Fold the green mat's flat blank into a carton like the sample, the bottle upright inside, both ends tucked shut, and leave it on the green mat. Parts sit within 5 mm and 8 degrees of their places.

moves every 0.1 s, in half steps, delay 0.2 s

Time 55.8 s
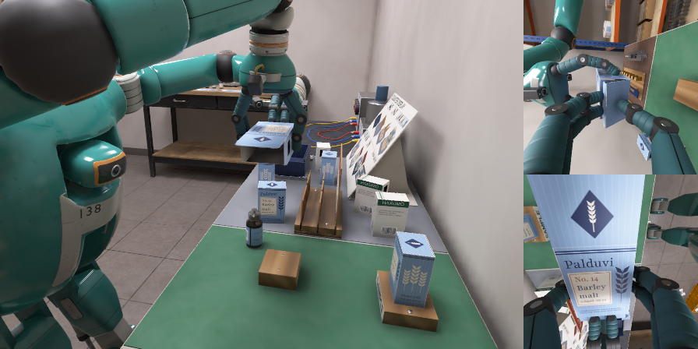C521 R502538394500598521402495521064t500445647i512526650m488526650e456502328 L507538408479520404505598520018t500518645i512483646m488483646e472516521

L499480504504500499500
L499484502504500499500
L499490498
L500498492
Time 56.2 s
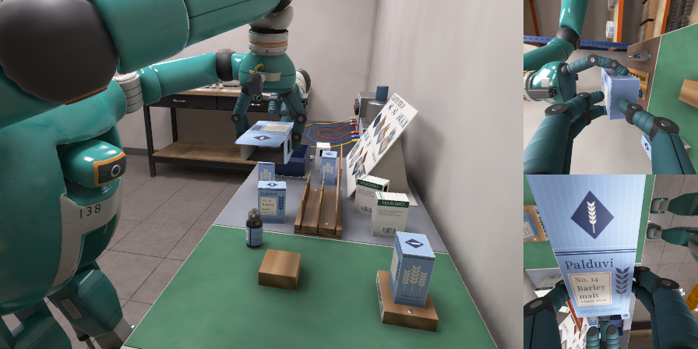C521 R502538394500598522402495520064t500445647i512526650m488526650e456502328 L507534408479520404505598519018t500518645i512483646m488483646e471514521

L499502489
L498502491
hold
L498500499
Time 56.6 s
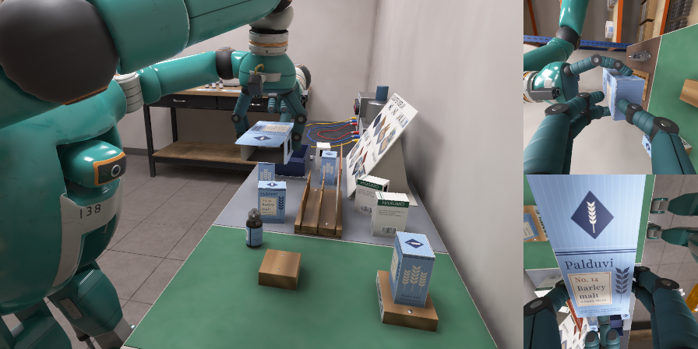C521 R502538394500598522402495520064t500445647i512526650m488526650e456502328 L507532406479521405505598520018t500518645i512483646m488483646e472513520

L502500515502500501500t500500501
L507502533504500499500
L510508545504500499500
L509510546504500499500
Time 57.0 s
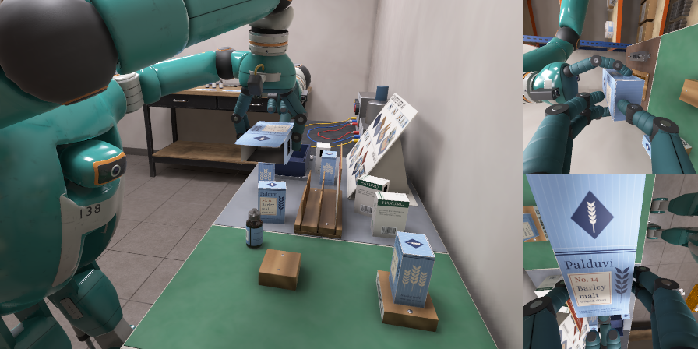C521 R502538394500598522402495520064t500445647i512526650m488526650e456502328 L507533407479522405505598521018t500518645i512483646m488483646e471513521

L508508529
L504502509
hold
hold
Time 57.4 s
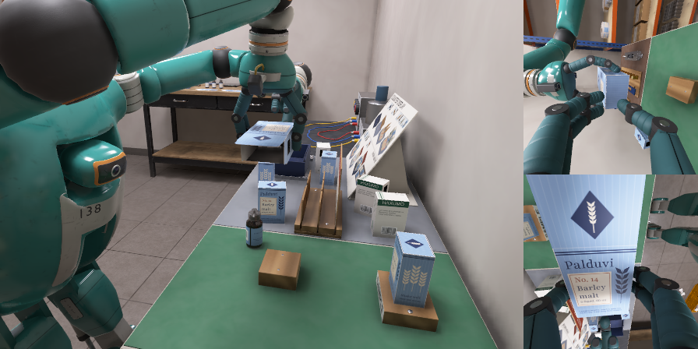C521 R502538394500598522402495520064t500445647i512526650m488526650e456502328 L509534416479525405506597524018t500518646i512483646m488483646e468512524

L502498513t500504499i500496500m500496500
R499502498502506501500 L503496526501500498500t500510499i500490500m500490500
R487508482512532508500 L502502530507502492500t500510500
R473516463524562517500 L497510524514506481500
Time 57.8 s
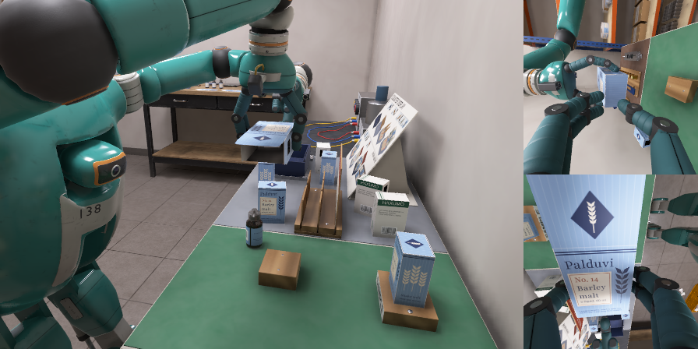C521 R502538394500598522402495521064t500445647i512526650m488526650e456502328 L510534418479525405506597524021t500519646i512481646m488482646e468512525

R466522453531574523500 L492516512519508472500
R466524453531574528500 L487522500522510467500
R467524457532572532500 L485526496524512467500
R468528459531570538500 L486526492524514467500
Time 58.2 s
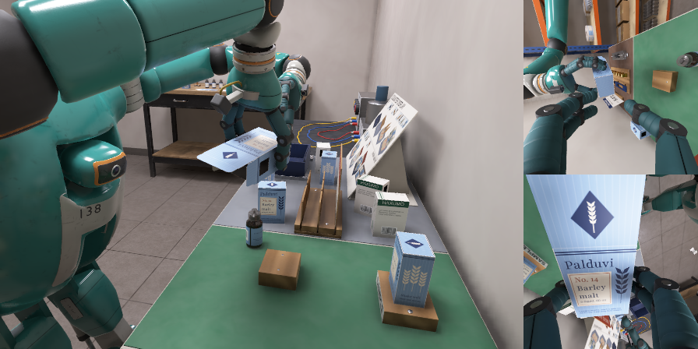C521 R496542387501592539422476558064t500445647i512526650m488526650e449507314 L509537422480538410523592533038t500528646i512473646m488474646e466510527

R471536463531566542500 L487524488524516467500
R476542468533564545500 L487522486526518468500
R483550474532562549500 L486524485525520470500e511472476
R489554482531558553500e456530464 L487524486525520470500
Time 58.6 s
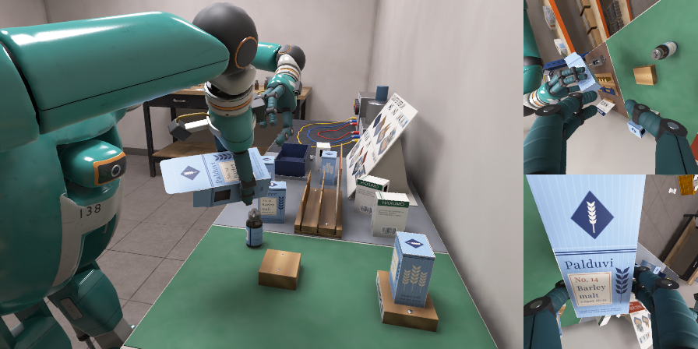C521 R490548379502580560472443577064t500445647i512526650m488526650e436514296 L506543421482558421548575544038t500528646i512473646m488473646e466506525

R492558491531554557500 L487524488525522470500
R497556497531550557500 L487522488527524472500
R499560498532548561500 L487528486528524477500
R501558498533544564500 L488526484526524476500
